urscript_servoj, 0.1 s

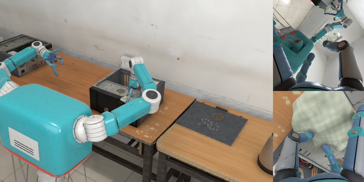R joints 89 42 -58 76 89 -104 -38, 549 -174 170, 0 -1 -100, 0 100 -1, 29, tips 0 -21 123, 90 0 114, 0 21 123, -92 0 112. L joints 49 76 -27 79 -21 91 13, 454 331 272, -13 -97 -21, 99 -13 0, 30, tips 0 22 123, 96 0 108, 0 -21 123, -96 0 108. Torso joints 322. Camera -761 -968 1137, 73 44 -52, 53 -85 3
servoj([1.5619, 0.7374, -1.0207, 1.3348, 1.5505, -1.8174, -0.6564]) # right
rq_move(196) # right
set_thumb([0.000, -0.021, 0.123]) # right
set_index([0.090, 0.000, 0.114]) # right
set_middle([0.000, 0.021, 0.123]) # right
set_ring([-0.092, 0.000, 0.112]) # right
servoj([0.8501, 1.3277, -0.4754, 1.3790, -0.3691, 1.5830, 0.2268]) # left
rq_move(195) # left
set_thumb([0.000, 0.022, 0.123]) # left
set_index([0.096, 0.000, 0.108]) # left
set_middle([0.000, -0.021, 0.123]) # left
set_ring([-0.096, 0.000, 0.108]) # left
set_torso([0.322])

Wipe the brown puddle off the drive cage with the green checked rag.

servoj([1.5612, 0.7469, -1.0581, 1.3442, 1.5652, -1.7812, -0.6541]) # right
rq_move(195) # right
set_thumb([0.000, -0.022, 0.124]) # right
set_index([0.093, 0.000, 0.111]) # right
set_ring([-0.096, 0.000, 0.108]) # right
servoj([0.8437, 1.3245, -0.4774, 1.3786, -0.3717, 1.5821, 0.2203]) # left
rq_move(194) # left
set_thumb([0.000, 0.022, 0.124]) # left
set_middle([0.000, -0.022, 0.124]) # left
set_torso([0.326])
